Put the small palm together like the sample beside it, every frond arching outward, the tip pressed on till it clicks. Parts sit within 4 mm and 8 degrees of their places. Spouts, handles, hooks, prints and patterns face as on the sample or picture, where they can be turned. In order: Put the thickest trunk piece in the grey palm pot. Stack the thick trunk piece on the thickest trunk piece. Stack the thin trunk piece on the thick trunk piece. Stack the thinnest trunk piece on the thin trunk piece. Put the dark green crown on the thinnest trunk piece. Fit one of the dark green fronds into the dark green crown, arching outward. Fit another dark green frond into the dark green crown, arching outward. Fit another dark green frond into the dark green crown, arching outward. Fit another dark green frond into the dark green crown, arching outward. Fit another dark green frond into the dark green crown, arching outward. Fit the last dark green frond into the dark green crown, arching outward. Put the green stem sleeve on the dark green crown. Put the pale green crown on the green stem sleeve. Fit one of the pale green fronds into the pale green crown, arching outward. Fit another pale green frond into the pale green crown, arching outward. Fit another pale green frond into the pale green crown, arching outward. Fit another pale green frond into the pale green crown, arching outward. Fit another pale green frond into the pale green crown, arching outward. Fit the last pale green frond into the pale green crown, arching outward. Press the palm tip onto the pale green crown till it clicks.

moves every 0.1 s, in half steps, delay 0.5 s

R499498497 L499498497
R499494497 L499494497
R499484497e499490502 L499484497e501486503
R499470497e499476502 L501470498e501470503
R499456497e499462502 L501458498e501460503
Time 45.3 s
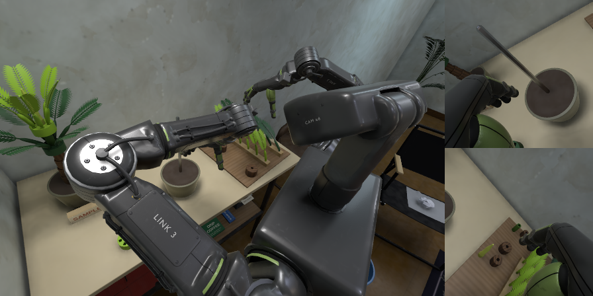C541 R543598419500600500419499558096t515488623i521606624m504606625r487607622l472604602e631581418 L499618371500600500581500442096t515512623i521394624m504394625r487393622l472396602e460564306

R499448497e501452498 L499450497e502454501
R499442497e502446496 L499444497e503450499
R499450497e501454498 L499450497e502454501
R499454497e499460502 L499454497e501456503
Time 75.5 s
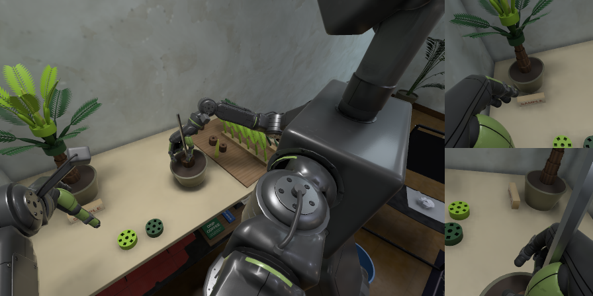C541 R474646397507592460401501484019t515523624i516570625m507545564r490543557l479541552e567621427 L435603314521594528580500440096t515512623i521394624m504394625r487393622l472396602e487565222

hold
hold
hold
hold
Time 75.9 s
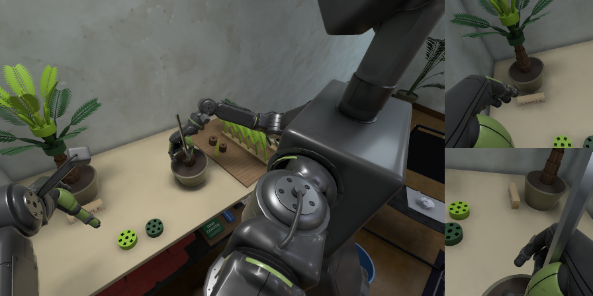C541 R474646397507592461401500484019t515523624i516570625m507545564r490543557l479541552e567621427 L435603314521594528580500440096t515512623i521394624m504394625r487393622l472396602e487565222

hold
hold
hold
hold
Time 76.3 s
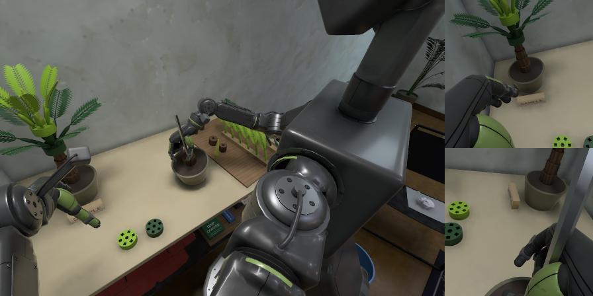C541 R474646397507592461401501484019t515523624i516570625m507545564r490543557l479541552e567621427 L435603314521594528580500440096t515512623i521394624m504394625r487393622l472396602e487565222

hold
hold
hold
hold
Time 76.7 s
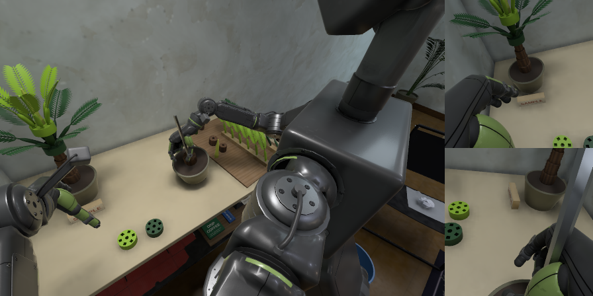C541 R474646397507592461401501484019t515523624i516570625m507545564r490543557l479541552e567621427 L435603314521594528580500440096t515512623i521394624m504394625r487393622l472396602e487565222

hold
hold
hold
hold
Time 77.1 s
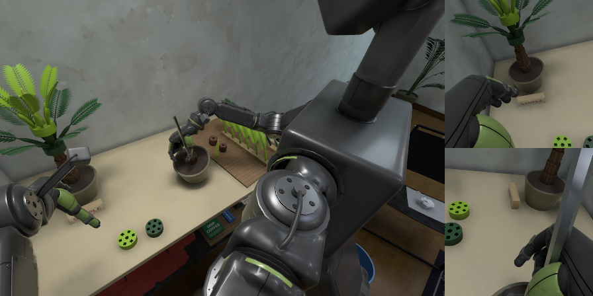C541 R474646397507592461401501484019t515523624i516570625m507545564r490543557l479541552e567621427 L435603314521594528580500440096t515512623i521394624m504394625r487393622l472396602e487565222

hold
hold
hold
hold
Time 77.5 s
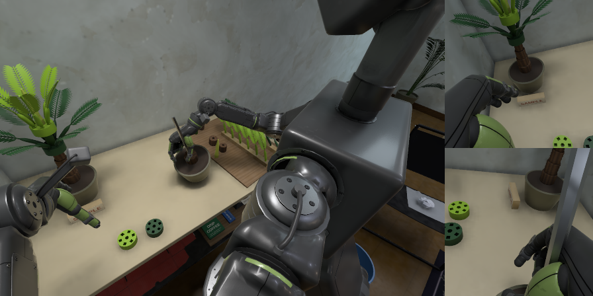C541 R474646397507592461401501484019t515523624i516570625m507545564r490543557l479541552e567621427 L435603314521594528580500440096t515512623i521394624m504394625r487393622l472396602e487565222

hold
hold
hold
hold
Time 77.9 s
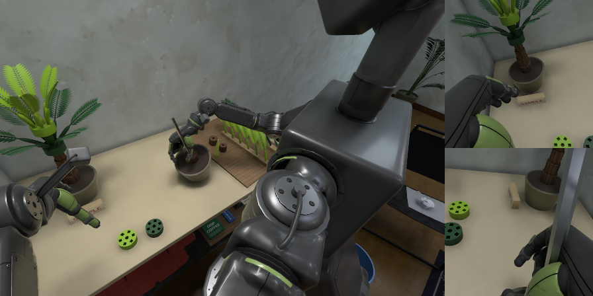C541 R474646397507592461401501484019t515523624i516570625m507545564r490543557l479541552e567621427 L435603314521594528580500440096t515512623i521394624m504394625r487393622l472396602e487565222

hold
hold
hold
hold
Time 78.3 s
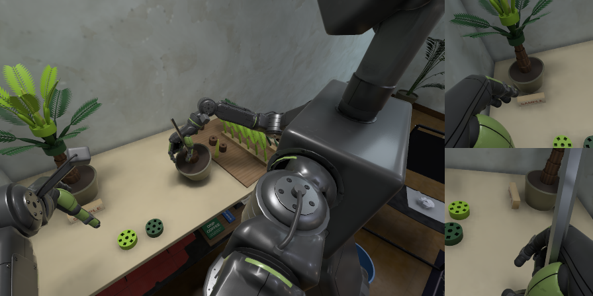C541 R474646397507592461401501484019t515523624i516570625m507545564r490543557l479541552e567621427 L435603314521594528580500440096t515512623i521394624m504394625r487393622l472396602e487565222

hold
hold
hold
hold
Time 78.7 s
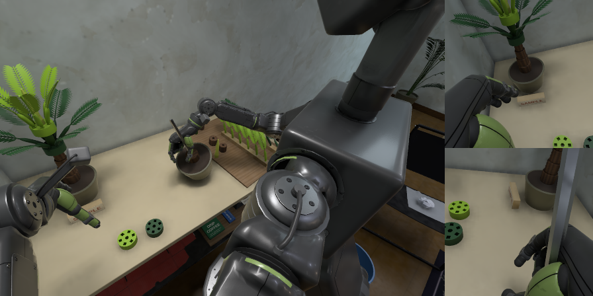C541 R474646397507592461401501484019t515523624i516570625m507545564r490543557l479541552e567621427 L435603314521594528580500440096t515512623i521394624m504394625r487393622l472396602e487565222

hold
hold
hold
hold
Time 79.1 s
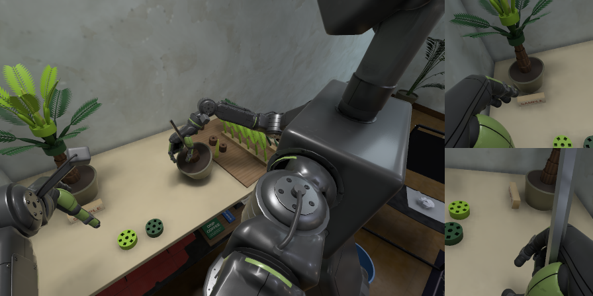C541 R474647397507592461401501484019t515523624i516570625m507545564r490543557l479541552e567621427 L435603314521594528580500440096t515512623i521394624m504394625r487393622l472396602e487565222

hold
Rt500505500i500495500
hold
hold
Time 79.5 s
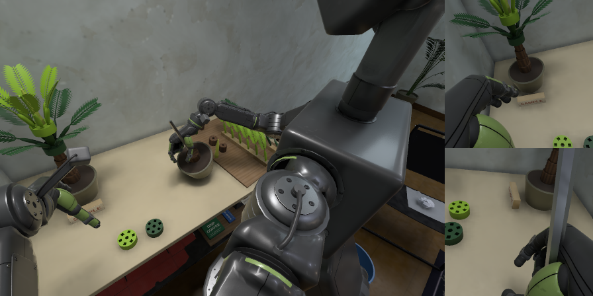C541 R474647397507592461401501484019t515523624i516570625m507545564r490543557l479541552e567621427 L435603314521594528580500440096t515512623i521394624m504394625r487393622l472396602e487565222

Ri500498499
hold
hold
hold
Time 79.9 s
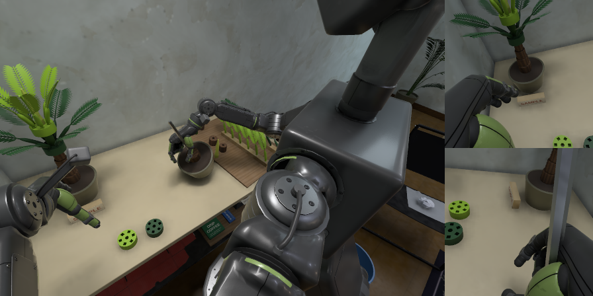C541 R474647397507592461401501484018t515524624i516569625m507545564r490543557l479541552e567621427 L435603314521594528580500440096t515512623i521394624m504394625r487393622l472396602e487565222

R501496498i500501500
hold
hold
hold
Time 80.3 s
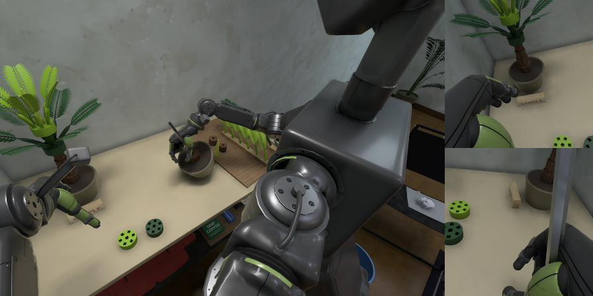C541 R474647397507592461401501484013t515527624i516565624m507545564r490543557l479541552e567621427 L435603314521594528580500440096t515512623i521394624m504394625r487393622l472396602e487565222

hold
hold
hold
Rt500504499i500497500
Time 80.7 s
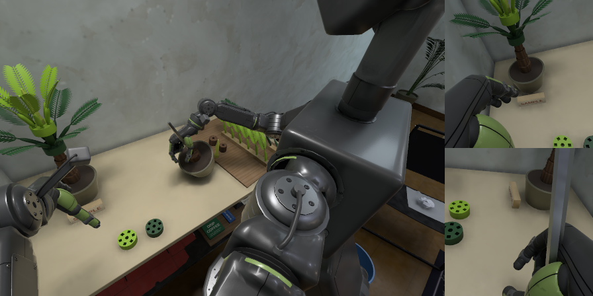C541 R474647397507592461401501484013t515527624i516565624m507545564r490543557l479541552e567621427 L435603314521594528580500440096t515512623i521394624m504394625r487393622l472396602e487565222

hold
Rt500504499i500497500
Rt500504500i500498500
Ri500498500
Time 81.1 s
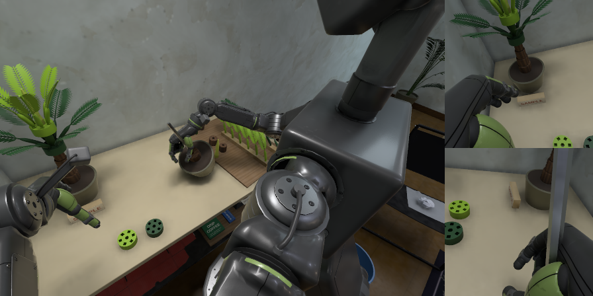C541 R474647397507592461401501484013t515527624i516566624m507545564r490543557l479541552e567621427 L435603314521594528580500440096t515512623i521394624m504394625r487393622l472396602e487565222

hold
hold
hold
hold
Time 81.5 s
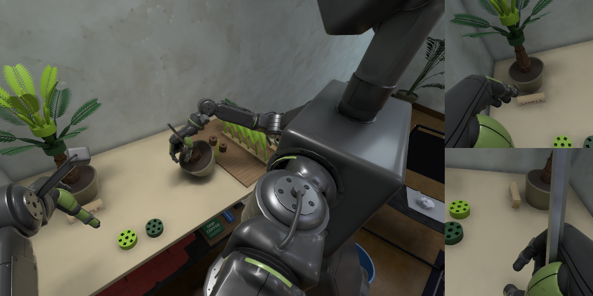C541 R474647397507592461401501484009t515530623i516563624m507545564r490543557l479541552e567621427 L435603314521594528580500440096t515512623i521394624m504394625r487393622l472396602e487565222

hold
hold
Rt500504500i500497500
hold
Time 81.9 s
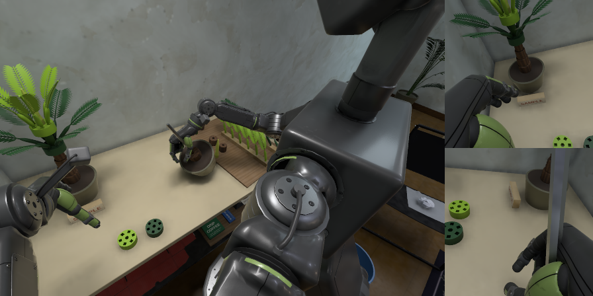C541 R474647397507592461401501484007t515532623i516562624m507545564r490543557l479541552e567621427 L435603314521594528580500440096t515512623i521394624m504394625r487393622l472396602e487565222

hold
hold
Rt500502499
Rt500504499i500497499m500500501l500500501
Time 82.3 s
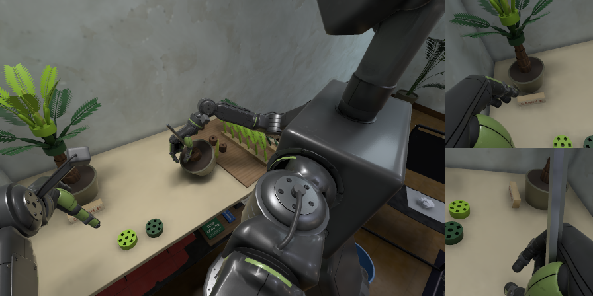C541 R474647397507592461401501484006t515532623i516561624m507545564r490543557l479541552e567621427 L435603314521594528580500440096t515512623i521394624m504394625r487393622l472396602e487565222

Rt501512496i501489496r500499501
Rt502520492i503481492
Rt502519492i503483492m500500499r499500499l500500499
Rt502515494i503487494m500500498r499501498l500501498
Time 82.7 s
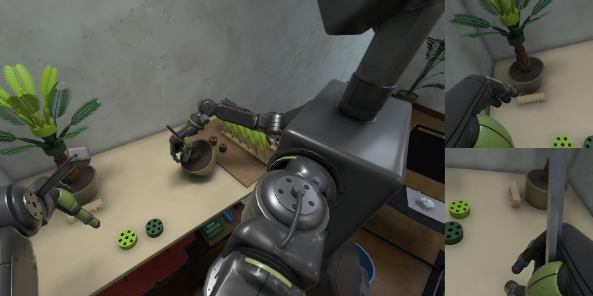C541 R474647397508592461401501484003t515534623i516559624m507545564r490543557l479541552e567621427 L435603314521594528580500440096t515512623i521394624m504394625r487393622l472396602e487565222

R501492498t501506498i501495498m500500497
R501490498t500498501i499503502r500501498l500501498
R501488498t499493502i496508503m500501498
R501488498m500500502r500500501l501499501
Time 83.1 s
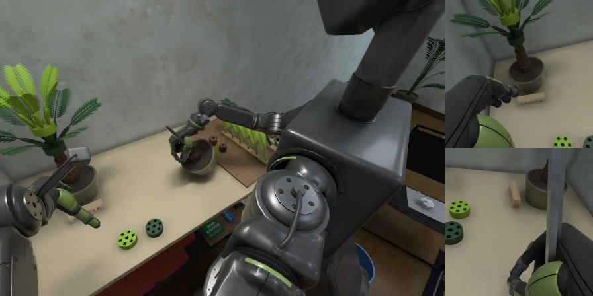C541 R474647397508592461401501484000t516541621i517551622m507545565r490542558l478541552e567621427 L435603314521594528580500440096t515512623i521394624m504394625r487393622l472396602e487565222

R500488500t500499500i500502500m500499504r500499503l501499503
R500488500t501513496i501488495m500499505r500499504l501499504
R501488498t503523491i504478490m500500502r500499502l500500502
R501488498t502521491m500500499r500500499l500500499
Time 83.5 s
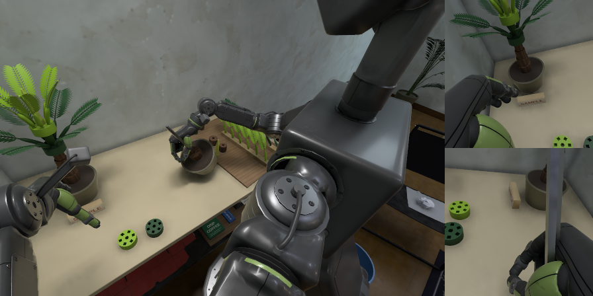C541 R474646397507592461401501484000t516540622i518553623m507545562r490543556l478542550e567621427 L435603314521594528580500440096t515512623i521394624m504394625r487393622l472396602e487565222

R501488498t502515493i503488494m500500497r500501497l500501498
R501488498t501506497i501496498m500500497
R501488498t500497501i500504502m500500497r500501498l500501498
R501488498t499492502i497508503m500501498r500501498
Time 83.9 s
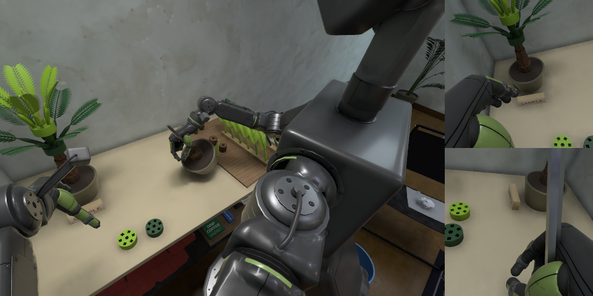C541 R474645397508592461401501484000t516541621i517552622m507544566r490542559l478541553e567621427 L435603314521594528580500440096t515512623i521394624m504394625r487393622l472396602e487565222

R501490498m500500501r500500501l501499501
R501490498t500499500i499502500m500500504r500499503l501499503
R503490499t502513496i502488495r500498504l501499503
R503488499t503523490i504479489r500499501
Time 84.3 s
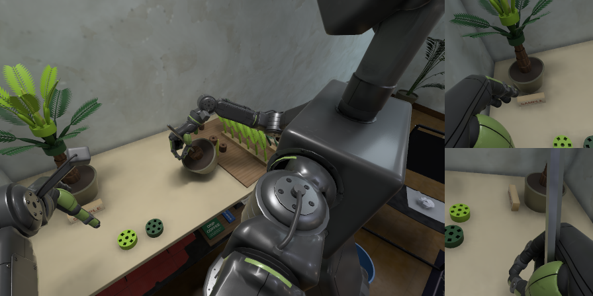C541 R474643397507592461401501484000t516542621i519552622m507544563r490543556l478542551e567620428 L435603314521594528580500440096t515512623i521394624m504394625r487393622l472396602e487565222

Rt503521491m500500499r500500499l500500499
Rt502514494i503489494m500500497r500501497l500501498
Rt501505498i501497499
Rt500496501i499505502m500500497r500501498l500501498
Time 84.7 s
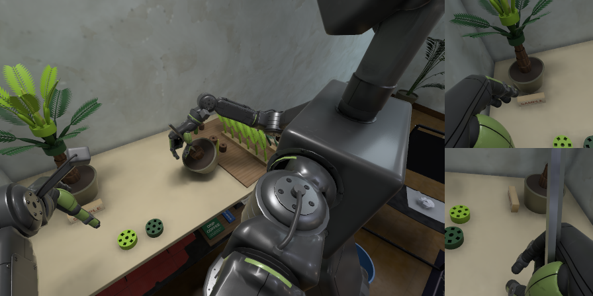C541 R474642397507592461401501484000t515536622i516558624m507544564r490543558l478541552e566620428 L435603314521594528580500440096t515512623i521394624m504394625r487393622l472396602e487565222

Rt499491503i497509504m500501498r499501498
Ri498508503m500500501r500500501l501499501
Rt501505498i501495498m500499504r500499503l501499503
Rt502519492i503481491r500499503
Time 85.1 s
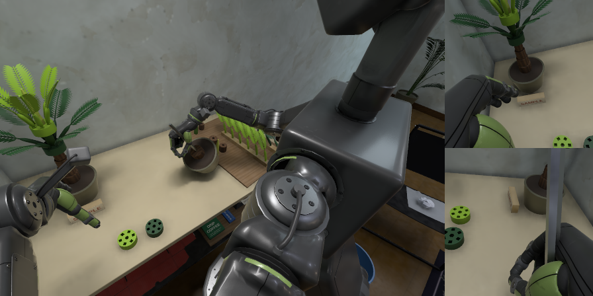C541 R474641397507592461401501484000t515543620i518552621m507545564r490542557l478541552e566619428 L435603314521594528580500440096t515512623i521394624m504394625r487393622l472396602e487565222

Rt503524490i504477489m500500501r500500501l500500501
Rt502517493i502484492r500501498l500500499
Rt502508497i502492497m500500497l500501498
Rt501500500i501501501m500500497r500501498
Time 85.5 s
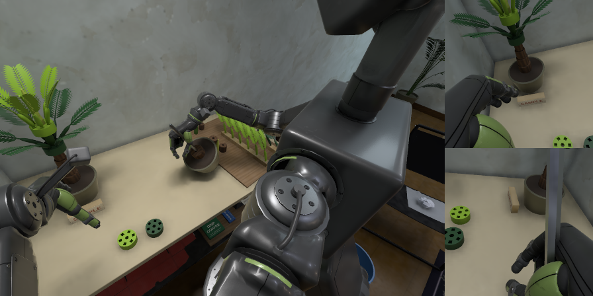C541 R474641397507592461401501484003t515535623i516561625m507545562r490543556l478542551e566619428 L435603314521594528580500440096t515512623i521394624m504394625r487393622l472396602e487565222

Rt500491502i498509503r499501498l500501498
Rt501504500i502512503
Rt503512497i502509502m500501499
Rt503514496i503510501r500500499
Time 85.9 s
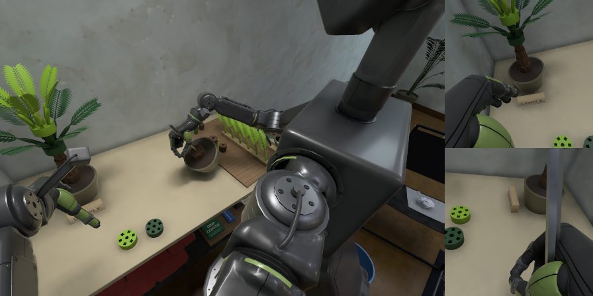C541 R474641397508592461401501484000t515543620i517552622m507544565r490543558l478541553e566619428 L435603314521594528580500440096t515512623i521394624m504394625r487393622l472396602e487565222

Rt502509497i501510501
Ri501510501
Ri500510501
Ri500509500
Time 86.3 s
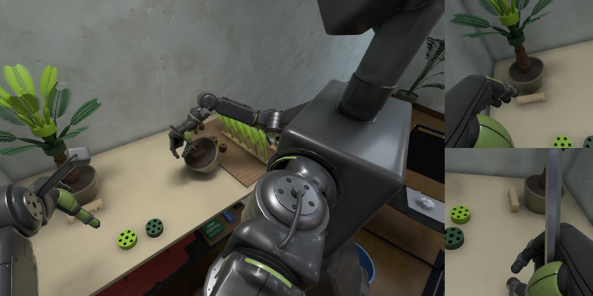C541 R474641397507592461401501484000t516540622i518562625m507544562r490544555l478542550e566619428 L435603314521594528580500440096t515512623i521394624m504394625r487393622l472396602e487565222

Rt500503500i500509500
Ri501508500
Ri501507499
Rt500503499
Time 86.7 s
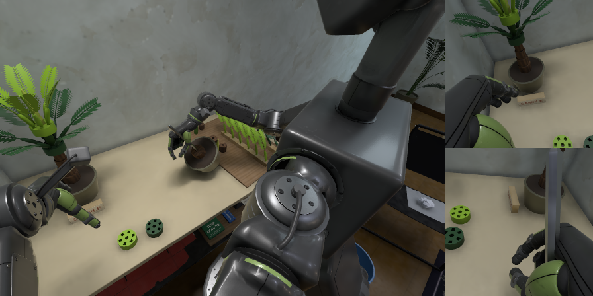C541 R474641397508592461401501484000t518550619i521573626m507545561r490544555l478542550e566619428 L435603314521594528580500440096t515512623i521394624m504394625r487393622l472396602e487565222

hold
hold
Rt504519488
Rt505523483
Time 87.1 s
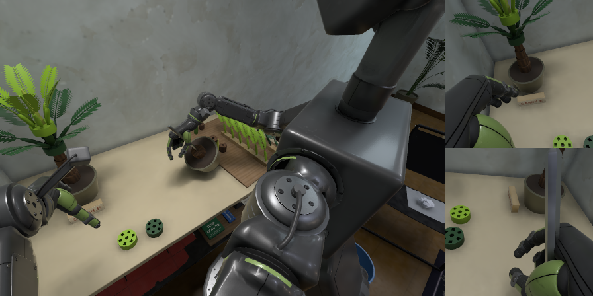C541 R475641397508592461401501484000t518550619i521584626m507545561r490544555l478542550e566619428 L435603314521594528580500440096t515512623i521394624m504394625r487393622l472396602e487565222

hold
Rt502511491
Rt499504498m500499500
Rt498501501
Rt498499502
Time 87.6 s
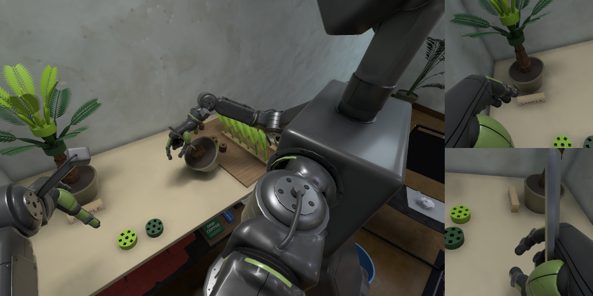C541 R475641397508592461401501484000t519553618i521587625m507545561r490544555l478542550e566619428 L435603314521594528580500440096t515512623i521394624m504394625r487393622l472396602e487565222

hold
Rm500499499
hold
hold
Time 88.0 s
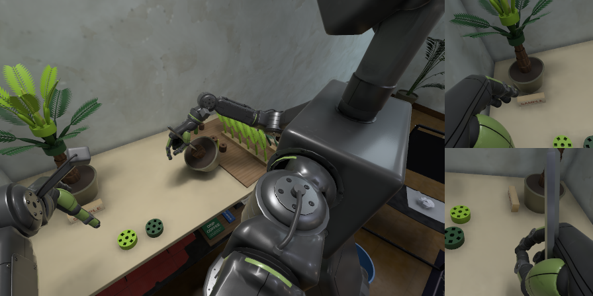C541 R475641397508592460401502484000t523569606i521587625m507546561r490544555l478542550e566619428 L435603314521594528580500440096t515512623i521394624m504394625r487393622l472396602e487565222

R499490497
R499486497
R499480497499498502500
R497476497498498504500
R496476494498500506500
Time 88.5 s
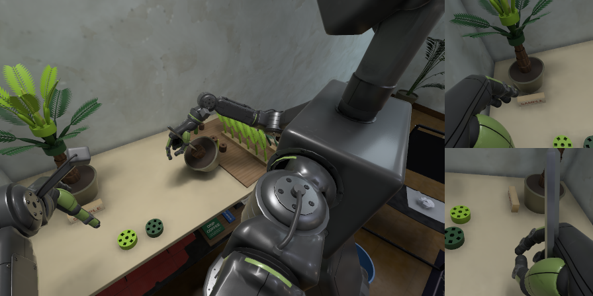C541 R475641397508592461401501484000t521565610i521587625m507546561r490544555l478542550e566619428 L435603314521594528580500440096t515512623i521394624m504394625r487393622l472396602e487565222

R497476492495500507500
R496474494493498506500
R498476495493498506500
R496478494495498507500
R496478494492498508500
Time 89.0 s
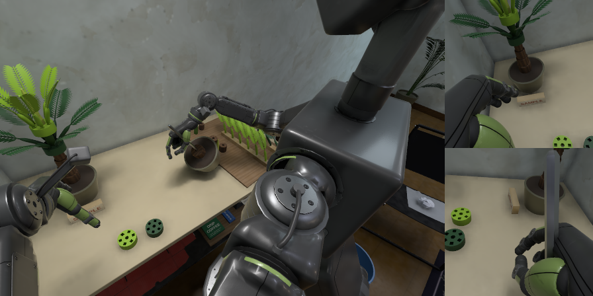C541 R475640397507591459401501484000t521565610i521587625m507546561r490544555l478542550e566619428 L435603314521594528580500440096t515512623i521394624m504394625r487393622l472396602e487565222

R495476491492498508500
R496478489492500508500
R494478489490500509500
R493478486490498509500
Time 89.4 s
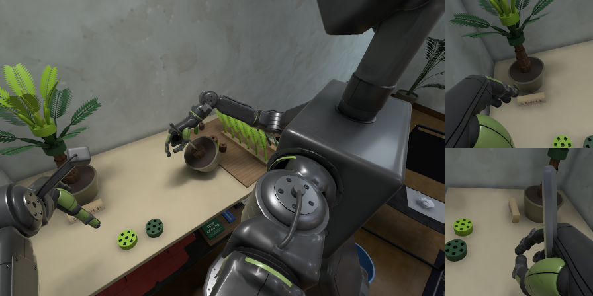C541 R474637396504589454401496484000t521565609i521587625m507546561r490544555l478542550e567620428 L435603314521594528580500440096t515512623i521394624m504394625r487393622l472396602e488565222

R491480485491498507500
R489482484491500507500
R489484484492500508500
R490486483492498508500t501506494
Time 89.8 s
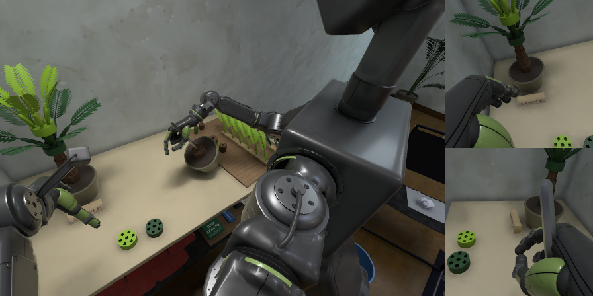C541 R473634395499586448402490485000t521565609i521587625m507546561r490544555l478542550e568622427 L435603314521594528580500440096t515512623i521394624m504394625r487393622l472396602e487565222

R492488483493498506500t502510491
R493490486496500505500
R493490486496500505500
R494490489
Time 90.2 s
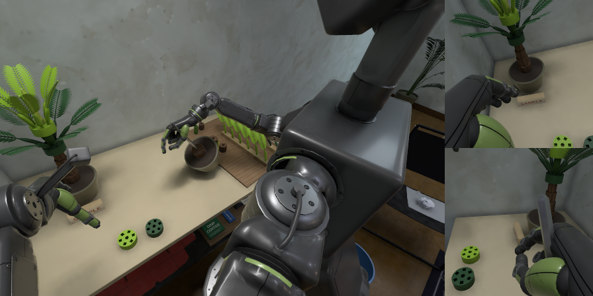C541 R471631392494580440403482486000t521566609i521587625m507545560r490544555l478542550e568623425 L435603314521594528580500440096t515512623i521394624m504394625r487393622l472396602e487565222

R495490491499498502500
R497492492
hold
hold
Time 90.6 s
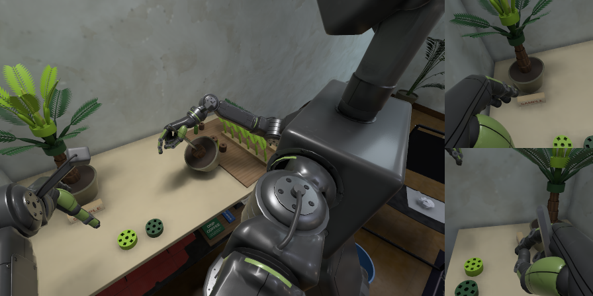C541 R468630388490576436404477487000t523573603i521587625m507545560r490544555l478542550e567625422 L435603314521594528580500440096t515512623i521394624m504394625r487393622l472396602e487565222

R501492498
hold
L504498502t500495501i500505501m500506500r500506500l500504502
L510504511501500498500t500489501i500512501m500512500r500512500l500509505
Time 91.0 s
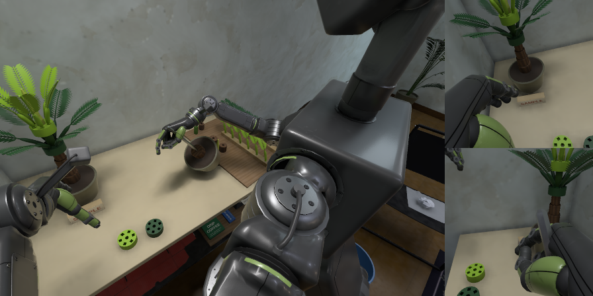C541 R467629387489574434404475488000t523574601i521587625m507545560r490544555l478542550e566625421 L435603314521594528580500440096t515512623i521394624m504394625r487393622l472396602e487565222

L519512526504498495500t500488501i500514501m500512500r500512500
L528522541509494489500t500487500i500512500m500512500r500512500
L535530550517490481500t500488500i500511500m500512500r500512500l501508503
L538536558525486474500t500488500i500511500m500512500r500512500l501509502
L539538561530484467500t500487500i500511500m500512500r500512500l501510502
